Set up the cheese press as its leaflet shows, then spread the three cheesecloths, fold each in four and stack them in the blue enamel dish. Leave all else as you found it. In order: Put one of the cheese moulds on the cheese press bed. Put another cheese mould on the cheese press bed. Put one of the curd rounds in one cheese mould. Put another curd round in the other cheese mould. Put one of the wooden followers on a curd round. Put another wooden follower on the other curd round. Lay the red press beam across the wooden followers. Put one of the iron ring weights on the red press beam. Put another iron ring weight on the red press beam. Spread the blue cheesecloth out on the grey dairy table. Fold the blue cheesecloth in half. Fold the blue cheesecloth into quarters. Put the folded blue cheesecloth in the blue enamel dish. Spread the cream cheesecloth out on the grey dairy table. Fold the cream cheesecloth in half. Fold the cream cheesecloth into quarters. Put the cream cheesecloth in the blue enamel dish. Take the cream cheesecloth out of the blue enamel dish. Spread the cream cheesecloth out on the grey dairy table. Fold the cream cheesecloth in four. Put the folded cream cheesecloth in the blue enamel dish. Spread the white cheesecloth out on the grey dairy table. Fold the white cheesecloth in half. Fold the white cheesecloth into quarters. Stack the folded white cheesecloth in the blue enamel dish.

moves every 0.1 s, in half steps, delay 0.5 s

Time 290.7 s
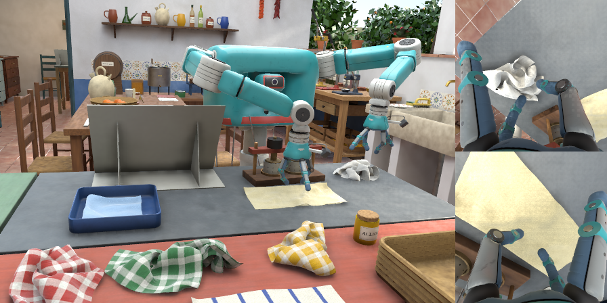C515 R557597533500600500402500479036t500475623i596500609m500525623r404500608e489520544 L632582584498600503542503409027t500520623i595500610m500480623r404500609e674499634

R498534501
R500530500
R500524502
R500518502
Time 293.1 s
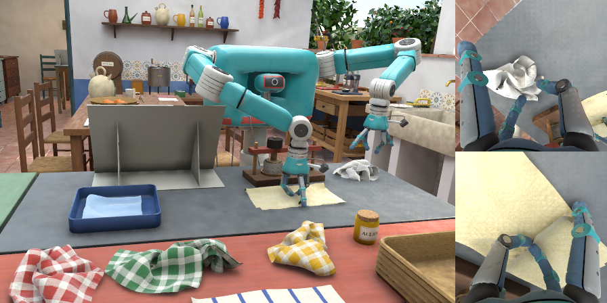C515 R557609533500600500402500479000t500492620i580500620m500504617r421500620e491527546 L632582584498600503542503409027t500520623i595500610m500480623r404500609e674499634

Ri498500501
Rm500470473
R500498502
R500492502
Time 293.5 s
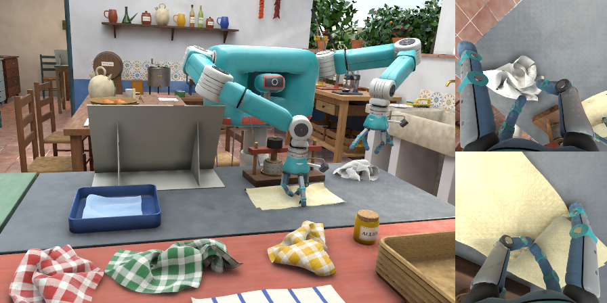C515 R557609533500600500402500479000t500493620i576500621m500505618r425500622e491527546 L632582584498600503542503409027t500520623i595500610m500480623r404500609e674499634

R500486502i499500500
R500478500
R500474500
R498474500
R498478501
R500484502
R501488502
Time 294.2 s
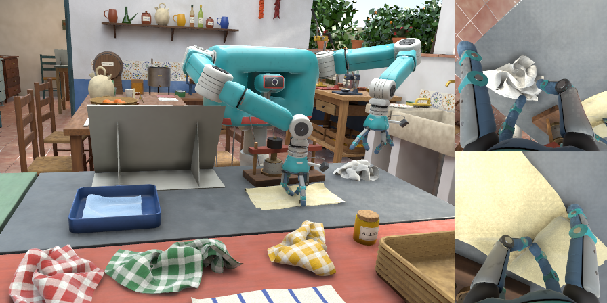C515 R557607533500600500402500479000t500493621i575500622m500504619r425500622e491526545 L632582584498600503542503409027t500520623i595500610m500480623r404500609e674499634

hold
hold
hold
R500508500
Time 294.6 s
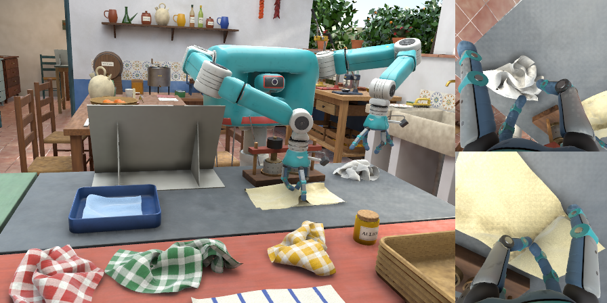C515 R557603533500600500402500479000t500493621i575500622m500504619r425500622e490524545 L632582584498600503542503409027t500520623i595500610m500480623r404500609e674499634

R500520502
R500526502
R500524502
R498514501
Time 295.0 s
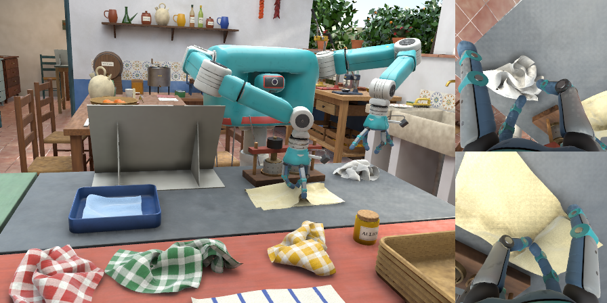C515 R557602533500600500402500479000t500493621i575500622m500504619r425500622e490523545 L632582584498600503542503409027t500520623i595500610m500480623r404500609e674499634

hold
hold
hold
Rt500519485i502500499m500475478r498500499
